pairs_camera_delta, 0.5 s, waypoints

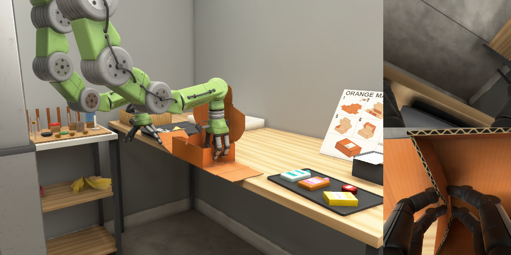R 99 108 1218, 4 97 23, -53 -17 83, 0, tips 18 -7 146, 18 5 141, -18 6 144, -18 -6 145. L -222 78 1505, 9 98 17, -88 0 47, 126, tips 19 101 127, 18 -101 129, -18 -98 133, -18 100 130. Base. Camera 1211, -1 -98 -21

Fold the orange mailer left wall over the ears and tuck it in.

R: position x=-4 y=+22 z=+3 rotation rx=-0.9 ry=-0.6 rz=+1.6 thumb thumb_x=+0 thumb_y=+27 thumb_z=-17 index index_x=+0 index_y=-24 index_z=-14 middle middle_x=+0 middle_y=-36 middle_z=-24 ring ring_x=+0 ring_y=+38 ring_z=-25 | L: position x=+60 y=-51 z=-15 rotation rx=-1.9 ry=+9.2 rz=-0.2 thumb thumb_x=+0 thumb_y=-1 thumb_z=+0 index index_x=+0 index_y=-2 index_z=-2 middle middle_x=+0 middle_y=-4 middle_z=-4 ring ring_x=+0 ring_y=+3 ring_z=-3 | base forward=+0 left=+0 turn_left=+0.0
